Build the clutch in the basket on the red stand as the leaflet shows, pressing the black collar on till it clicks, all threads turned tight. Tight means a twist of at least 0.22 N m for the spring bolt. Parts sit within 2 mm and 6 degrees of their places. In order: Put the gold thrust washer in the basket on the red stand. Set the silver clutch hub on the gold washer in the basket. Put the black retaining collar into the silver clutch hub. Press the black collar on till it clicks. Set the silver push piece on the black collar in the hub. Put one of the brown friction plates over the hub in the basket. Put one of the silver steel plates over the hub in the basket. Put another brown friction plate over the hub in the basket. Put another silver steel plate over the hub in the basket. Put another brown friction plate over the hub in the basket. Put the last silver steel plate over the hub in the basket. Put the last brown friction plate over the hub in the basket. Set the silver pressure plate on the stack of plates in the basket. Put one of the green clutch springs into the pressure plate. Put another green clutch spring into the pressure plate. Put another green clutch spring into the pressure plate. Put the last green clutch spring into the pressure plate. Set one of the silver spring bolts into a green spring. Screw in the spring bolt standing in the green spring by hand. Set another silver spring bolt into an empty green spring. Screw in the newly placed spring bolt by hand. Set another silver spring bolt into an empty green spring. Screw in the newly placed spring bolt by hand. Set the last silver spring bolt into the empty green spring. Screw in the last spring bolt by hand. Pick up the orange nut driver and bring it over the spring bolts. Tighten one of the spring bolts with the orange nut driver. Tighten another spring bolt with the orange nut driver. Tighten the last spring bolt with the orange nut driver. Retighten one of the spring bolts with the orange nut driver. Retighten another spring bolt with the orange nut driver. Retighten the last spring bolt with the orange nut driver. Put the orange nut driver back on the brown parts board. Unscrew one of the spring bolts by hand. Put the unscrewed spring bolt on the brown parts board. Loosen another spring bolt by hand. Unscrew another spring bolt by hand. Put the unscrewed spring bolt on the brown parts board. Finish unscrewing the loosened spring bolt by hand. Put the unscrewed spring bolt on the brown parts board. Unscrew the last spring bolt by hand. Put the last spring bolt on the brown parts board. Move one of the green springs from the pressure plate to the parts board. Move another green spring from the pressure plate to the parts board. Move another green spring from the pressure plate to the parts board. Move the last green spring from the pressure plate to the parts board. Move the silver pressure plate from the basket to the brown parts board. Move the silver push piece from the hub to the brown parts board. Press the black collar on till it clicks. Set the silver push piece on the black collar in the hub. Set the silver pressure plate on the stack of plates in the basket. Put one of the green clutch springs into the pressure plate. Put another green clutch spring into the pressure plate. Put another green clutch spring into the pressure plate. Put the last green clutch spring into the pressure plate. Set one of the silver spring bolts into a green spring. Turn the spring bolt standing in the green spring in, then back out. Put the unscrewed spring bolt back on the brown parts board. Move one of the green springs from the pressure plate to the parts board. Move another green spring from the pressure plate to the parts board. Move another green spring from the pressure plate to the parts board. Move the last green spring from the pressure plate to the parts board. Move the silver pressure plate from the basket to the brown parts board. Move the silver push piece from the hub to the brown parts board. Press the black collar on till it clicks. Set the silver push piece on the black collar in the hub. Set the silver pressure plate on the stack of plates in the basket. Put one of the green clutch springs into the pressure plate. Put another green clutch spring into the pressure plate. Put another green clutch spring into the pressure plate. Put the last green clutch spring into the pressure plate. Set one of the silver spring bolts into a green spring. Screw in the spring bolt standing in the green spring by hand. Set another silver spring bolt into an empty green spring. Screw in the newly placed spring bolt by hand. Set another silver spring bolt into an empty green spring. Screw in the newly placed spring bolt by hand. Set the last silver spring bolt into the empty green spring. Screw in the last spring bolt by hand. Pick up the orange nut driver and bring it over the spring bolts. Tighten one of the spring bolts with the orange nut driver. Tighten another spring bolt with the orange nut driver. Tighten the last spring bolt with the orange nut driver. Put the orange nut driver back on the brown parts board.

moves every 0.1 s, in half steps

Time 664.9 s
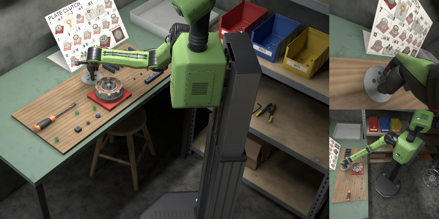C543 R427853691499600500480500598022t515521625i515573626m506544574r490540566e507807664

hold
Rt500505500i500493500
Rt500505500i500493500
Rt500505500i500493500
Rt500500499
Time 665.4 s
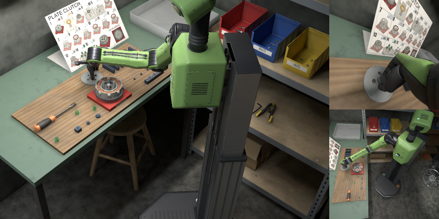C543 R427852691499600500480500598013t515526625i515565627m506544574r490540566e507807664

Rt501507498i501492497m500500499
Rt501514496i502486495m500500497r500500497
R500500498t502520495i503483494
Rm500500497r500500497
R500494498500502500500m500500497r500500497
R498488500500504500500m500500497
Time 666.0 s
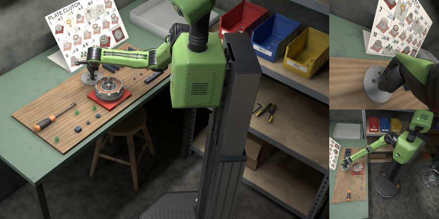C543 R427852691500600500481500598011t515527625i515563626m506544570r490540562e507807664

R498478500500508500500m500500497r500500497
R500472500500510500500
R500468500500510500500m500500497r500501497
R500466500500508500500
R500466498502506500500m500500497r500501498
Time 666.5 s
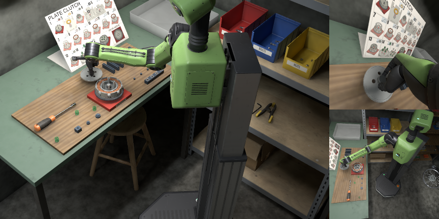C543 R426846691499600500488500599011t515527625i515563626m506544566r490541558e504805664

R502470498
R500478498502502500500m500501498r500501499
hold
R500496500
hold
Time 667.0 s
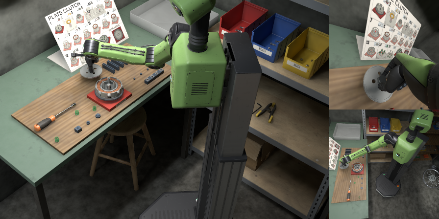C543 R427841691499600501490499600012t515527625i515563626m506545563r490542556e503804665

hold
B500500496
B500500484
B500500467
R502500502 B500500450
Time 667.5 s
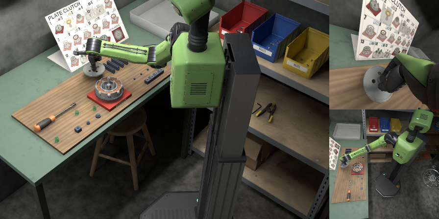C543 R431841696500600501494499600012t515527625i515563626m506545563r490542556e507804667

B500500437
B500500430
R502498500 B500500430
B500500435
R500498498 B500500444
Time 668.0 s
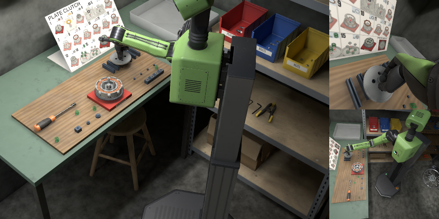C543 R464841721500600501518499598012t515527625i515563626m506545563r490542556e531804675

B500500458
R498498498 B500500475
hold
R496498498
R498498498
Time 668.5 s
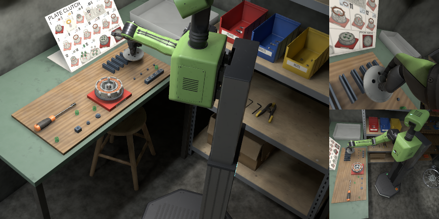C543 R476841727500600501526499597012t515527625i515563626m506545563r490542556e539804676

hold
hold
R495496490500496500500
R489492481500488500500
R480486463498478498500
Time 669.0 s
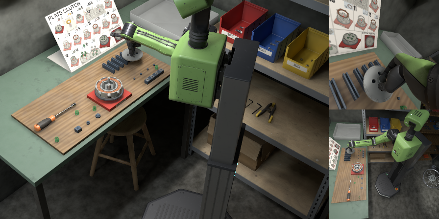C543 R475841725500600501522499597012t515527625i515563626m506545563r490542556e539805676

R473482449498472498500
R468478438498466500500
R468476434498462500500
R466476430498460498500
R466476428498460498500
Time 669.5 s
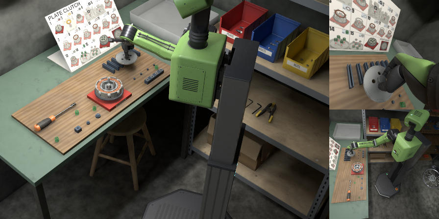C543 R468835710501600500492500600012t515527625i515563626m506545563r490542556e539808671

R468476428498462500500
R470476428498462500500
R470478426498462500500
R470476426498462500500
R472476423498462502500
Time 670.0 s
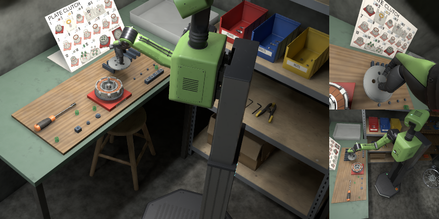C543 R460829692501600499459501591012t515527625i515563626m506545563r490542556e536813663

R474476423500460502500
R476480421500460500500
R478482423500460500500
R478486423500462502500
R480490423500462502500
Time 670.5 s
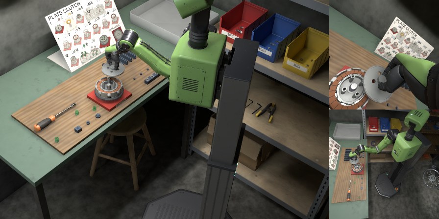C543 R454824673501600500430500571012t515527625i515563626m506545563r490542556e531819651

R484494425500464500500
R486496433500466500500
R489498449500476500500
R492498464498484502500
R497500482
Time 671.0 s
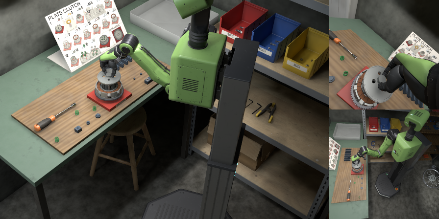C543 R451823658500600500414500551012t515527625i515563626m506545563r490542556e528822639

hold
hold
hold
hold
R498502500498500496500
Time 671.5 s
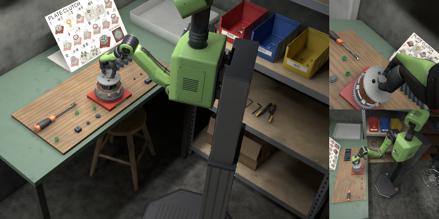C543 R451823658500600500414500550012t515527625i515563626m506545563r490542556e528822638

R496504500498500492500
R492508502495502490500
R492508502495502488500
R492508502495502488500
R494506502495502488500
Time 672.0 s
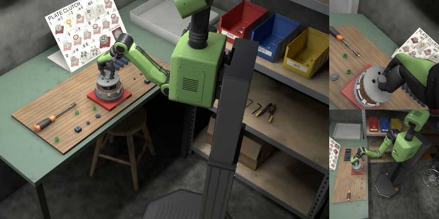C543 R450826658509599496415510551012t515527625i515563626m506545563r490542556e523821639

R494508502495504490500
R496508500496502492500
R498510500498502494500
R500508500
R502506498500500500500
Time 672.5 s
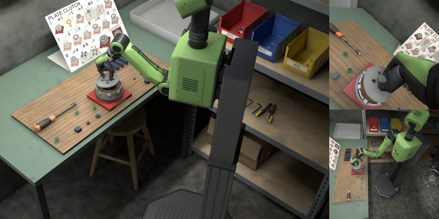C543 R449828658515599493416516552012t515527625i515563626m506545563r490542556e520820639

R504502496
R506500494
R506500494
R506502496502498504500
R504500498502498506500
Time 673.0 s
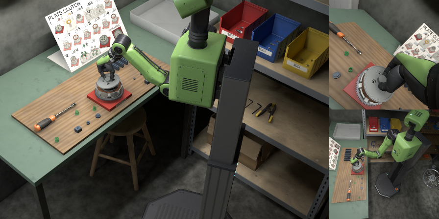C543 R450828657512599494415514552011t515528624i515564626m506545563r490542556e522821638

R506500498504498508500
R504500498504498508500
R504500498504498508500
R504500498504498508500
R504500498505498510500
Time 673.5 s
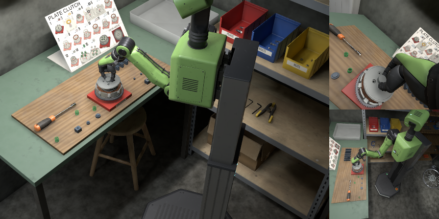C543 R450829657505600497414506550011t515528624i515564626m506545563r490542556e527822637

R504502498504498508500
R502502498502498506500
R500502498502498504500
R500502500
R500502502
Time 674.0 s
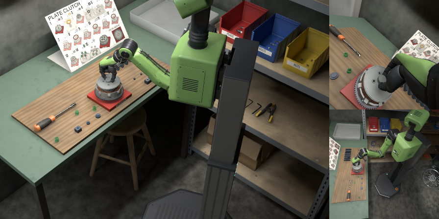C543 R451829657501600499413501549011t515528624i515564626m506545563r490542556e531823637

R500502500
R500504498
hold
hold
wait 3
R500504500
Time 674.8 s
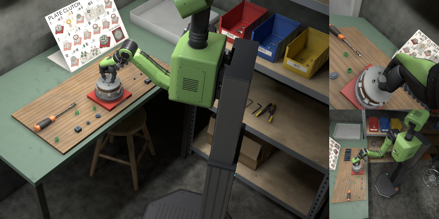C543 R451830657501600499413501549011t515528624i515564626m506545563r490542556e531823637

R500508500
R500512500t503517495m500500499r500501499
R500514500
R500514500
R500510498
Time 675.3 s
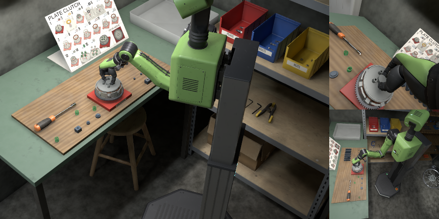C543 R451833658501600499413502549011t516528625i515564626m506545562r490543555e533823636

R500506498
hold
hold
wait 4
Rt501509498i501491498
Rt499500500i500499500
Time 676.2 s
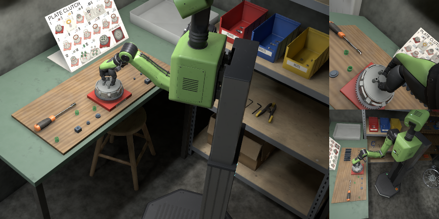C543 R451834657501600499413502549012t516528625i515564626m506545562r490543555e533824636

Rt500498500i500501500
Rt500497500i500502500
Rt500497500i500503500
Rt500495500i500506500m500500502r500499503
Rt500497500m500498507r500499505
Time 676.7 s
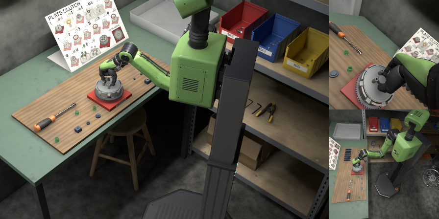C543 R451834657501600499413502549018t515523625i515569626m506545563r490543556e533824636

Ri500503499m500499508r500499505
Rt500501499i500500499m500499507r500499505
Rt500501500m500500505r500499505
R500494500m500500502r500499504
R500484500500502500500m500500502r500499503
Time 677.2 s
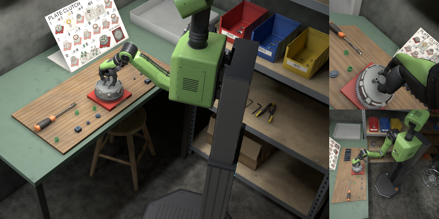C543 R451834657501600499413502549019t515523624i515571625m506543573r490541564e533824636

R500470500
R500456498500502500500
R500452500500502500500
R500460500
R500478500
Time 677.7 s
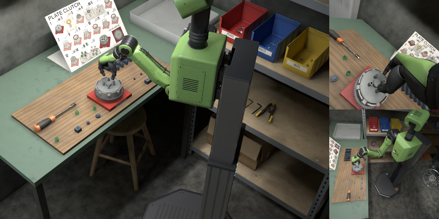C543 R451824657501600499414501550019t515523625i515571625m506543574r490540566e527822638

R500490500
hold
hold
hold
R500496500
R500484500e500482500
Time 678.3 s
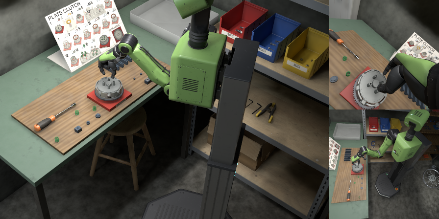C543 R451823657501600499414501550019t515523625i515571625m506543574r490540566e526822638

R500466500e500464500
R500450498e498452500
R502444498e492452502
R500448500e492454502
R500456502e498456502
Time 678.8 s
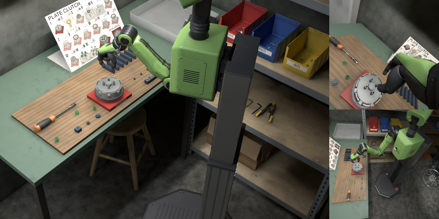C543 R451811657501600499414501551019t515523625i515571625m506543574r490540566e525811639

R500464500e504458500
R500474500e510464497
hold
hold
hold
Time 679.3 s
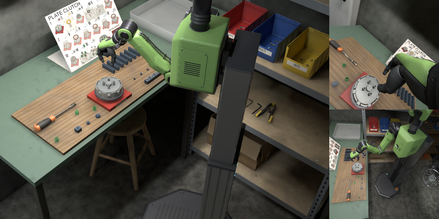C543 R451806657501600499414501550019t515523625i515571625m506543574r490540566e527804638

hold
hold
B500500503
B500500515
B500500534
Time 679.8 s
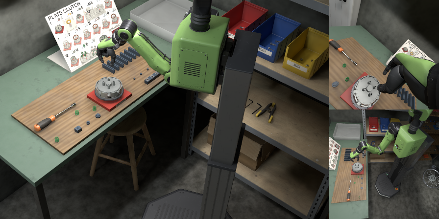C543 R450805656501600499413501549019t515523625i515571625m506543574r490540566e525804638

R498500498 B500500551
B500500558
B500500556
B500500544
B500500525
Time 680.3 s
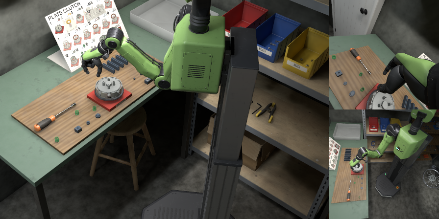C543 R436806636501600499405501533019t515523625i515571625m506543574r490540566e514804632

hold
R502500502
hold
hold
hold
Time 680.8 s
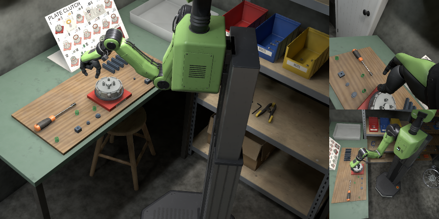C543 R435806635501600499405501531019t515523625i515571625m506543574r490540566e513804632

R500512500t500503500i500497500
R500528502500498500500t500506499i500496500
R500556504t500502500i500498500
R500576504500496500500t500505499i500496499
R502596504500496500500t500499500i499500500
